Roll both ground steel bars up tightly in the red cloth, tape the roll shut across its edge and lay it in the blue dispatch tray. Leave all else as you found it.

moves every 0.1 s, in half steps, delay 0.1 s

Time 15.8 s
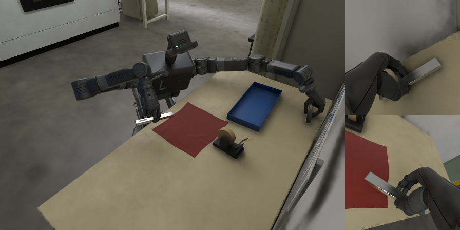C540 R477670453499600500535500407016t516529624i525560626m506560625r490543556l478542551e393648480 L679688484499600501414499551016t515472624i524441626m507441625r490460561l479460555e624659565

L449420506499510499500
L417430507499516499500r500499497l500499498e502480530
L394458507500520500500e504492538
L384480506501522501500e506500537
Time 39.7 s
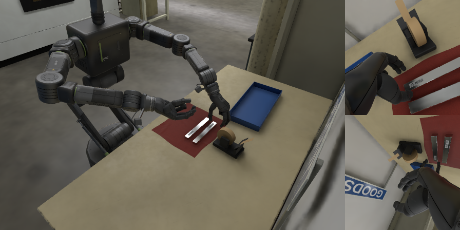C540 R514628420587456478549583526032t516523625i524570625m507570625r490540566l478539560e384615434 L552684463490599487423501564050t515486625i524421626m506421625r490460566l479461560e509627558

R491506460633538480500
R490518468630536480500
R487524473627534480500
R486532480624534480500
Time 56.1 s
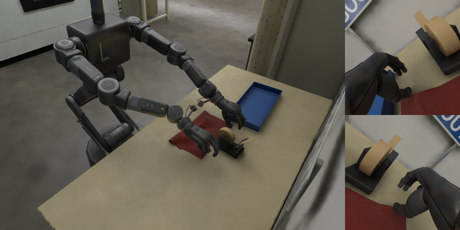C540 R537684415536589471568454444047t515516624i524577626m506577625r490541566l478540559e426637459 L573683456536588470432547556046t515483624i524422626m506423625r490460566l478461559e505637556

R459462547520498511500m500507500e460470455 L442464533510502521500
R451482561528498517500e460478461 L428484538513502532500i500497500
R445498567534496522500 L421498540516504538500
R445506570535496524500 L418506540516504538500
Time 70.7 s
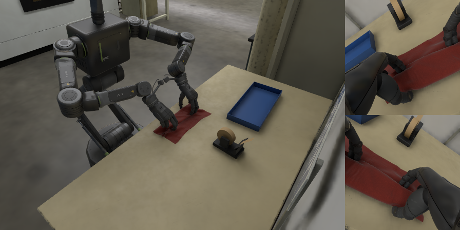C540 R493688462513598511577497436055t515512624i524582625m506582625r490541565l479540559e394637439 L517688491492598484423504563056t515489624i524418626m506418625r490460566l478461559e519637592

R506458494499500499500r500499501 L506460494499500499500
R516452487496500493500 L516452487494500494500
R531460472489500486500 L532458473489500486500
R551474455482500479500 L554472457483500477500
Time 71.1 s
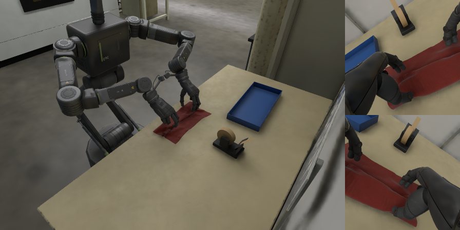C540 R496680459518598508577491437055t515512624i524582625m506582625r490540566l478539560e395634439 L520680488496598481423510563056t515489624i524418626m506418625r490460566l479461559e519635591

R561490447479500473500e516508507 L563492450480500475500e496510482
R559504449480500475500 L563504453479500476500e494516483
R548516457484500482500 L551516460484500482500
R534530472 L535530473491500489500
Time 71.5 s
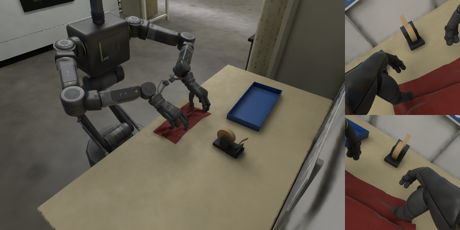C540 R508680448533594495574471439055t515512624i524582625m506582625r490540566l478539560e399637441 L533680478511594469426529561056t515489624i524418626m506418625r490460566l479461559e518637587

R518536484496500496500 L518536484
R508532494 L507534496
R506522494 L506520494
R514508489501500499500 L513508487
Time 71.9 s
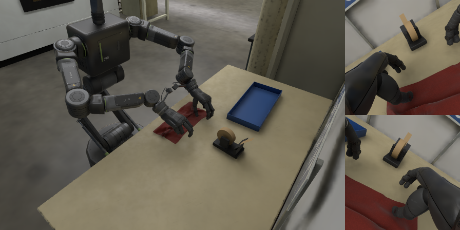C540 R512686446534594493574469440055t515512624i524582625m506582625r490540566l478539560e400640442 L536686475513594467427531560055t515488624i524418626m506418625r490460566l479461559e517641585

R521506482 L524504482
R528506474 L531504477
R531504472 L534504474
R531504472 L532504473e494492472
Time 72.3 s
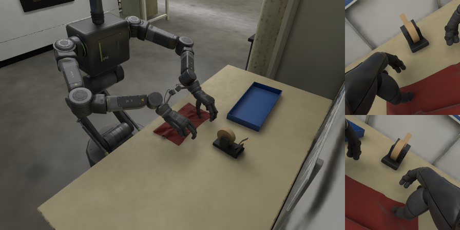C540 R517686442534594495574470440055t516512624i524582625m506582625r490540566l478539560e404640444 L541686471513594468427531561055t515488624i524418626m506418625r490460566l479461559e516641581

R531504474 L531504474e493492470
R531504474t499499500 L532504476e493494470
R530504473 L531504477e490498470
R527504476 L530504479499500499500t499499500e491498472
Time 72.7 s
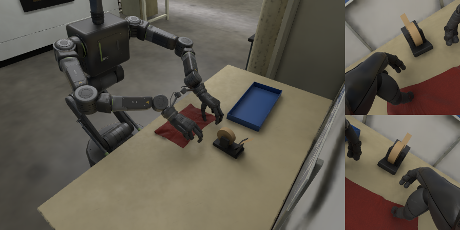C540 R523686437534594495574470440056t516511624i524582625m506582625r490540566l478539560e410639447 L547686466512594468427531561057t516490624i524418626m506418625r490460566l479461559e514639575

R520496480t499501500 L523496483t499498500
R510480490t498502500 L514480491
R496466501500500500500e497478492 L497464503500500500500t499497500
R477454520503500503500t500501500 L476454518503500503500t500499500
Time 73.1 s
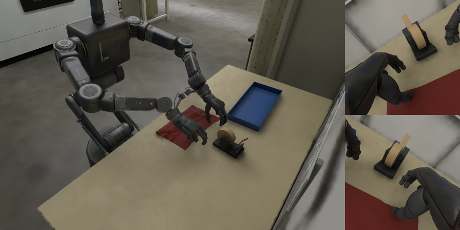C540 R526684434534594495574470439056t514511624i524582625m506582625r490540566l478539560e412637447 L551684463512594468427530561055t515488624i524418626m506418625r490460566l479461559e514637573

R453464538506500508500 L452464537507500510500
R435482554510500513500 L437480553511500514500
R427496563514500517500e462488476 L425496561514500517500e514488545
R422502567516500518500e465488479 L420502564514500517500e513488544
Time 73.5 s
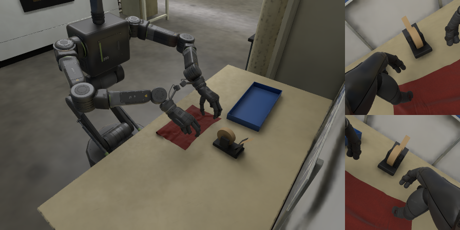C540 R514680444527596500576479438055t514512624i524582625m506582625r490540566l478539560e405633443 L539679473505596474424521562055t515488624i524418626m506418625r490460566l479461559e517634581

R424502565516500518500e466488483 L421504563514500517500e511490540
R424502563514500517500 L422502561514500517500
R435500554513500516500 L434502553513500516500
R449502543510500513500 L448502541510500513500
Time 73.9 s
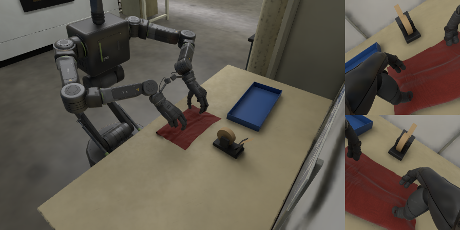C540 R500680456516598509577493436055t514512624i524582625m506582625r490540566l478539560e398632439 L524680485494598482423507563055t515488624i524418626m506418625r490460566l479461559e519632588

R470500524506500508500 L470502524507502507500
R486500511 L486500511504502504500
R497498503
hold
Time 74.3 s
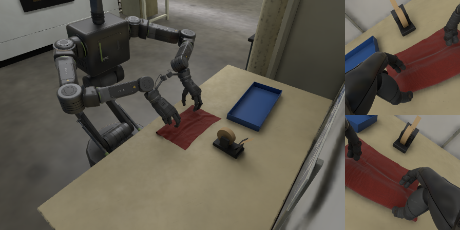C540 R496680459513598512577498436055t514512624i524582625m506582625r490540566l478539560e397632439 L520680488491598485423502564055t515488624i524418626m506418625r490460566l479461559e519632590

hold
R510496493496500496500 L510496490496500496500
R524494479491500489500 L525494480491500489500
R544492462483500480500 L547492464483500480500e497506489
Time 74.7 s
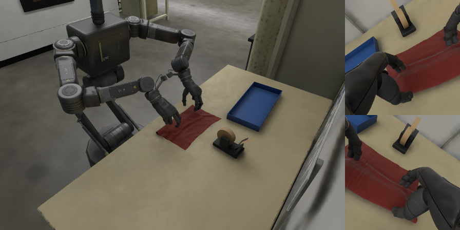C540 R498680457516598509577494436055t514512624i524582625m506582625r490540566l478539560e397632439 L522680486494598483423506564055t515488624i524418626m506418625r490460566l479461559e519633589

R558492450479500473500 L559492455479500473500e496510484
R562498449479498473500 L563498450477500472500e493518479
R556508452482500476500 L558508453480500477500e491524477
R544522462487500484500 L545522463489500486500
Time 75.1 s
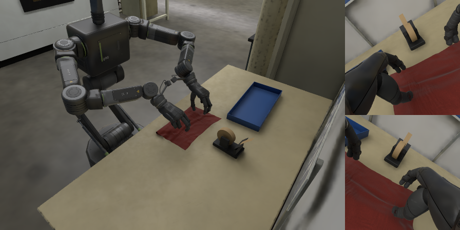C540 R511680447532595496574473439055t514512624i524582625m506582625r490540566l478539560e400636441 L535680476510595469426528562055t515488624i524418626m506418625r490460566l479461559e518635586

R528532474 L530532476494498494500
R513534487e513514510 L514534489
R506528497 L507528496499500499500
R507514496 L506514497
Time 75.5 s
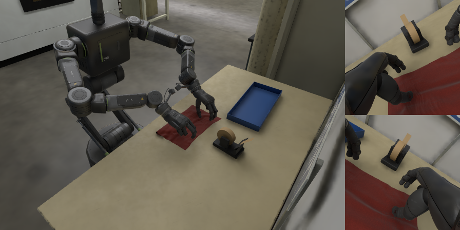C540 R515686443534594494574469440055t514512624i524582625m506582625r490540566l478539560e403639443 L540686472512594467427531561054t515488624i524418626m506418625r490460566l479461559e516639583

R513506490 L510504493t500501500
R518506482 L516504487
R523506480 L518504484
R521506482 L520506486
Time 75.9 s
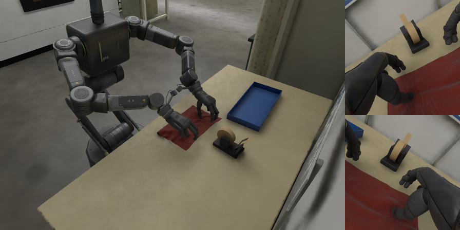C540 R518686440534594494574469440057t515510624i524582625m506582625r490540566l478539560e406639444 L542686470512594467427531561057t515490624i524418626m506418625r490460566l479461559e516639580

R518504484 L517502489
R511488489t500502501 L511490494t500498500
R501472496 L504472499
R486458511503500503500t500502500e491472489 L487458510503498503500
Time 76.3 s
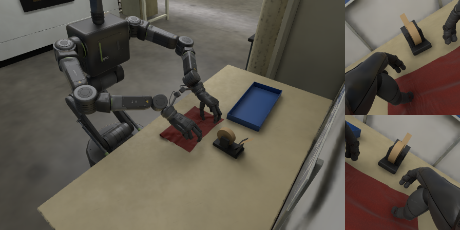C540 R521685438534594494574470440055t515512625i524582625m506582625r490540566l478539560e408638445 L545685469512594468427530561055t515489624i524418626m506418625r490460566l479461559e516638578

R465458530509500508500t500500499e483468483 L466454526506500508500e511468517
R442472547513500516500e474472480 L445472544511500514500e513470527
R430492560516500521500t500499500e470484482 L431492555517500520500e511480531
R424500565517500523500e470486485 L424502560520500523500e510486530
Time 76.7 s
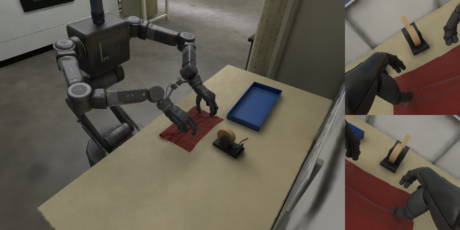C540 R511679446525597501576481438055t515512624i524582625m506582625r490540566l478539560e403632441 L535679476504597474424520562055t515488624i524418626m506418625r490460566l479461559e518633584

R428502561518500521500e474490486 L430502557517500523500e507488527
R441502548516500518500 L442502544516500518500
R459500536510500513500 L461502531511500514500
R479500518504500507500 L479500516
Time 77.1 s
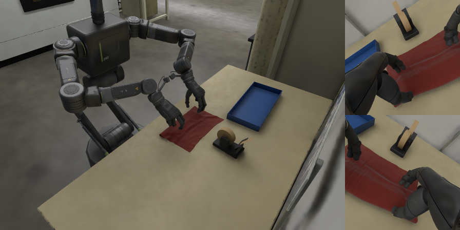C540 R499680457514598511577496436055t515511624i524582625m506582625r490540566l478539560e398631439 L523680486492598484423504563055t515488624i524418626m506418625r490460566l479461559e519631588

hold
R499498501501500501500 L497498503
R499498501 L499498501
hold
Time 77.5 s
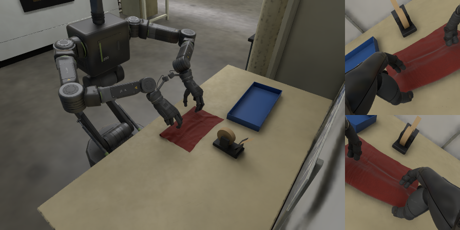C540 R498680457513598512577498436055t515512624i524582625m506582625r490540566l478539560e398631439 L522680486491598485423502563055t515488624i524418626m506418625r490460566l479461559e519631589

R501504499501500501500 L501504499501500501500
R506516494504500504500 L507516493504500504500
R510526493506500506500 L510526490506500506500
R508532494504500507500 L508530491506500506500
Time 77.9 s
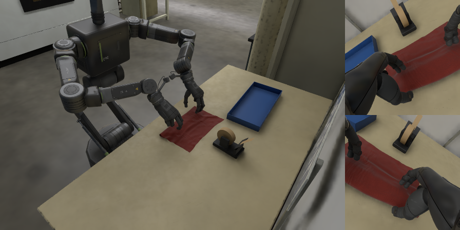C540 R499683457510598514577501436055t515512624i524582625m506582625r490540566l478539560e399632440 L523683485488599487423499563055t515488624i524418626m506418625r490460566l479461559e519632587

R504530496 L504528496
R500526500 L500526500
R499518501t500505500i500495500m500495500 L499520501t500495500i500505500m500505500
R497508503499500496500 L499510501497500497500
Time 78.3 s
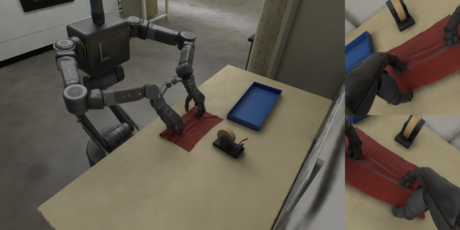C540 R500688456509599515577503436053t515513624i524581625m506581625r490540566l478539560e400634441 L524688485487599488423497563053t515487624i524419626m506419625r490460566l479461559e518634585

R497506503499500496500t500505500i500495500m500495500 L499504501497500497500t500495500i500505500m500505500
R496504501496500496500t500504500i500495500m500495500 L497504503496500496500t500496500i500506500m500504501
R496504501497500497500t500504500i500495500 Lt500496500i500506500m500504501
Rt500504500i500495500m500496500 L499502504499500499500t500496500i500506500m500505500
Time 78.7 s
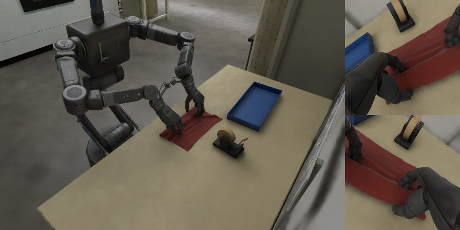C540 R500689456512599513577499436045t515515625i524574625m507576625r490540566l478539560e399635440 L524688484490598486423502564044t515484624i524426626m507424625r490460566l479461559e518635586

R499502501t500505500i500495500m500495500 Lt500495500i500506500m500505500
Ri500494500 L499504501i500507500m500505500
Rt500501500i500494500 Lt500499500i499506499m500505500
Ri500493499m500495500 Li499503499m500506500
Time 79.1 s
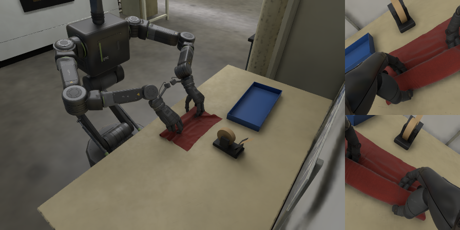C540 R500689456512598513577499436044t515514625i524572626m507574625r490540566l478539560e399635440 L524688484490598485423502564043t515486625i524429626m507428626r490460566l479461559e518635586

Ri500497499 L497504503m500506500
Rm499495500 Lt500493499i500506499m499503499
Rt500502500m499495500 Lt501482497i499511498m499508497r500500498l500500498
Lt502471494i498515496m499512495r500500497
Ri499499500m500499500 Lt502468492i498517495m499514495r500500497l501500497
R494502503t500513498i499494499m500494498r500500499l500501499 L497500503r500500497
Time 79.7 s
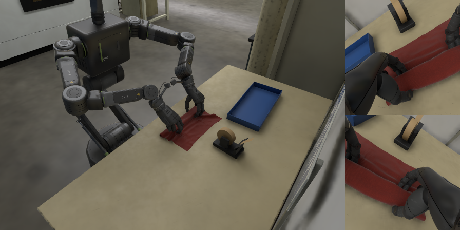C540 R500688456512598512577498436044t515513625i524571626m506572626r490540566l478539560e399635440 L524689484490598485423502564042t515486624i524430626m506429625r490460563l479461557e518635587

R493488504t501524495i498489497m500489496r500500497l501500497e500488497 L496488504r500500497l501499498
R492470506t502532492i498484496m499484495l501501497e499480496 L493470507t502468492i498518495m500515495r500500497l500500498
R489450509r500500497e496474493 L490448510t502467492r500500497l500500498
R483432514499500499500t502531492r500500497l501500498e491470492 L483430514499500499500i498519495l500500498e507464510
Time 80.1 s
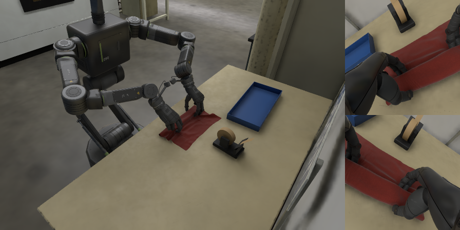C540 R499685457511598513577499436041t515515625i523571625m506571625r490540563l479540557e399632440 L523684485490598486423501564042t515486624i524430626m507429625r490460560l479461554e519633587

R470418524t502532492i499483496m499484495r500500497l500500498e486466489 L469418526499500499500t502466492m499516495r500499497l500499498e509460517
R462408533497500497500r500500497l500500498e482460487 L459408533l500499498e509458523
R455408537t502533491i498482495m500483494r500500497l500500498e480460489 L452408537499500499500i497518495e507460521
R458410537499500499500t502534491m500483494l500501498e483460492 L453412536499500499500r500499499l500499499e506460520
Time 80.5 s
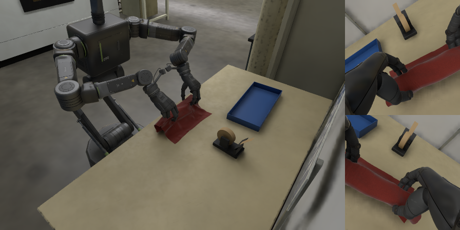C540 R492668462513598511577497436041t515515625i524570626m506571626r490540559l479540554e395625437 L516668491491598485423503563041t515487625i524432626m506430625r490459557l478459552e521626592

R466418528r500501498l500501498e489462494 L463420528e504464513
R479434518t503534491l500501498e497468497 L479434518t502465492i498518495m500516495r499499499l500499499e501470504
R501468501i498482495m499483494e503484500 L500466500t502465491r499499499e501486496
R521496484r499501499l500501499 L520496483t502464491m499516494e499500487
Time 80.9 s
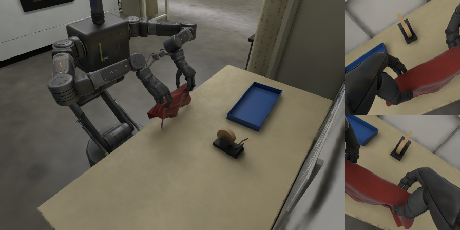C540 R488656466513598511577497436041t515515625i524570626m507570626r491541557l478541552e394619436 L512656495492598484423504563041t515487625i524432626m507430626r490458556l478458551e521620594

R539520469 L538522467500502500500m499516494r500499500e497512480
R548528460t503535491r500501499 L547528459i497518494e497514475
R548532460r500501499 L549530459e496516470
R545530463m499483494r500502499 L544528462e494518469
